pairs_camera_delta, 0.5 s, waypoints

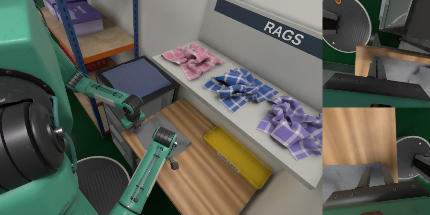R -6 251 783, -9 65 76, -76 45 -47, 32. L -145 122 884, -9 65 76, 76 -44 47, 2. Base. Camera 1575, 9 -65 -76

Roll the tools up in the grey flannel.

R: position x=+1 y=+5 z=+8 | L: position x=-1 y=+1 z=+2 rotation rx=+0.0 ry=-0.1 rz=+0.1 grip=+1 | base forward=+0 left=+0 turn_left=+0.0
